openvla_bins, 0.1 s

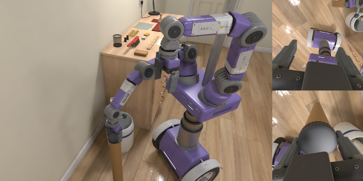R -139 300 1201, -2 80 60, -80 -37 47, 84. L 115 -32 765, -1 80 60, -43 -55 72, 94. Camera 1604, 1 -80 -60

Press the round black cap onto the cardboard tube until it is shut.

128 129 128 128 128 128 199 128 128 128 128 128 128 255
